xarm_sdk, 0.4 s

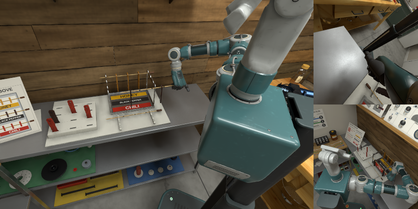R 297 -450 151, 23 -10 -97, -79 55 -25, 0, tips 54 100 78, 23 47 56, 5 45 53, -12 42 47, -29 43 47. Base. Camera 146 370 760, 23 -71 -67, -93 -37 7
arm.set_servo_cartesian([296.5, -450.2, 150.6, -165.5, 2.8, -124.3])
arm.set_gripper_position(0)
arm.move_thumb(54.4, 100.4, 78.0)
arm.move_index(22.5, 46.6, 56.2)
arm.move_middle(5.0, 44.6, 53.2)
arm.move_ring(-12.1, 42.0, 47.1)
arm.move_little(-29.0, 43.1, 46.9)
base.move(0.0, 0.0, 0.0)

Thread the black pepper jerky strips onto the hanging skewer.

arm.set_servo_cartesian([304.1, -456.7, 145.3, -165.5, 2.8, -124.3])
arm.move_thumb(54.7, 99.8, 77.9)
arm.move_index(22.7, 48.5, 55.0)
arm.move_middle(4.9, 46.9, 52.6)
arm.move_ring(-13.1, 43.4, 46.7)
arm.move_little(-29.4, 44.2, 47.0)
base.move(0.1, 0.0, 0.0)
